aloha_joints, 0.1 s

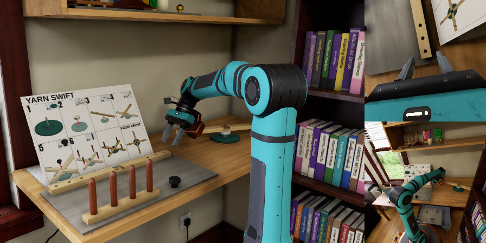R joints 25 -1 106 30 90 61, 584 -124 65, 1 54 -84, 100 -1 0, 56. Camera -299 657 481, 69 -67 -28, -69 -72 2
[0.439, -0.022, 1.849, 0.518, 1.574, 1.068, 0.50]

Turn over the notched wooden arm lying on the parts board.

[0.430, -0.015, 1.882, 0.519, 1.541, 1.051, 0.50]
